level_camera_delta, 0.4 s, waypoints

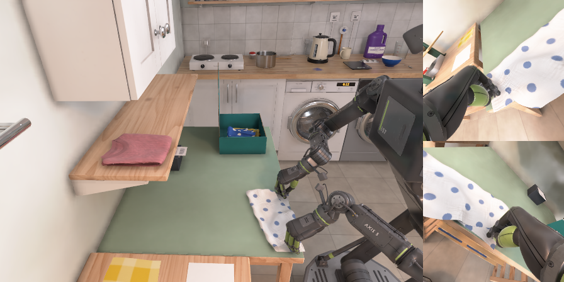R 277 789 882, -9 100 1, -100 -9 -1, 0, tips 11 51 121, 21 44 123, 1 51 126, -12 47 122, -28 49 109. L 256 789 643, -8 100 0, 99 8 9, 0, tips 12 -51 121, 21 -46 124, 1 -50 126, -13 -47 121, -28 -49 109. Base. Camera 1625, -1 51 86, 100 3 0

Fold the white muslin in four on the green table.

R515503506501500500500t508528483i498483491m504488494l501500500 L514503497501504498500t508474484i497517491m504512493r500500500l500500500 B500500500
